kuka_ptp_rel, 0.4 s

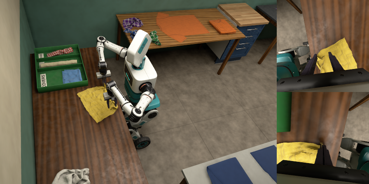R joints 100 48 -100 131 97 -84 -7, 313 -165 29, -6 0 -100, -100 1 6, 2. L joints 110 49 -90 123 113 -97 -15, 336 181 137, -6 0 -100, 100 -1 -6, 50. Torso joints 260. Base. Camera 690 1252 1606, -32 -59 -74, -93 34 12

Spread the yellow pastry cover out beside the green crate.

R: PTP_REL {A1 0.36, A2 1.47, A3 0.99, A4 1.38, A5 2.82, A6 -0.95, A7 -0.19}
R: GRIP(28.8)
